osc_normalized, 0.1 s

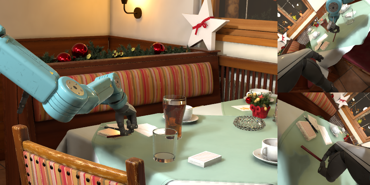R 599 -207 38, 7 -16 -99, 92 38 0, 0, tips 18 37 106, 19 54 108, 7 44 68. L 349 -17 129, -4 0 -100, -100 0 4, 96, tips 15 12 123, 21 -106 124, 4 -106 125. Camera -305 -1414 508, 60 77 -21, 79 -61 2

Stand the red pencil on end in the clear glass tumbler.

[0.000, 0.000, 0.000, 0.000, 0.000, 0.000, 0.99, 0.000, 0.000, 0.000, 0.000, 0.000, 0.000, 0.000, 0.000, 0.000, 0.000, 0.000, 0.000, 0.000, 0.000, 0.000, -1.00, 0.000, 0.000, 0.000, 0.000, 0.000, 0.000, 0.000, 0.000, 0.000]
